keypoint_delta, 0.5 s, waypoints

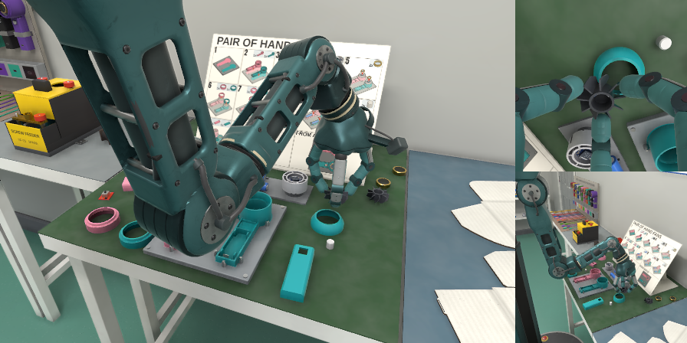R 140 356 526, 1 100 0, -96 1 -29, 37, tips 0 -26 152, 24 14 152, -23 13 153. Base. Camera 422, 0 51 86, 100 0 0

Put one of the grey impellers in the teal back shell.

R371482500483500494513499503t500510496i487492495m514492494 B500500500
